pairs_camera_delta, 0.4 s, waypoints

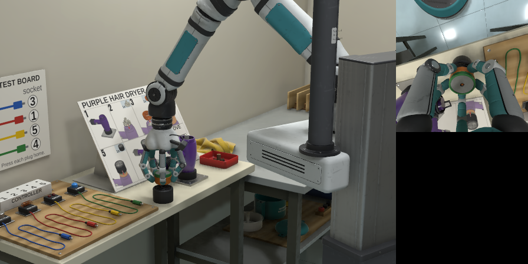R -102 130 1903, 0 96 26, -96 -7 26, 46, tips 0 -31 146, 29 -10 146, 19 26 146, -18 25 146, -29 -9 146. Camera 706, 0 -96 -27

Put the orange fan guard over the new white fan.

position x=+3 y=-93 z=-17 rotation rx=+4.9 ry=-0.9 rz=+4.3 grip=-15 thumb thumb_x=+0 thumb_y=+5 thumb_z=-2 index index_x=-6 index_y=+2 index_z=-2 middle middle_x=-4 middle_y=-5 middle_z=-2 ring ring_x=+4 ring_y=-5 ring_z=-2 little little_x=+9 little_y=+2 little_z=-3
